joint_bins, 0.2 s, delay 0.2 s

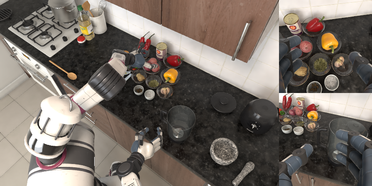R joints 124 20 60 137 4 45 18, 417 120 262, 51 80 -31, 86 -48 17, 39, tips 0 -31 145, 23 26 147, 0 26 147, -23 26 147. L joints 144 -16 -60 131 121 -44 -17, 460 536 280, 67 42 -62, 51 -86 -3, 81, tips 0 50 145, 23 -49 147, 0 -49 147, -23 -49 147. Torso joints 262. Camera 368 -301 1175, 1 58 -82, 99 -11 -6

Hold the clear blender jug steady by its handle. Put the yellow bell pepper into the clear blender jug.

104 101 127 113 119 169 134 63 128 130 127 128 129 128 128 129 128 128 129 128 111 129 139 111 142 150 144 167 128 128 128 128 128 128 128 128 128 128 128 128 128
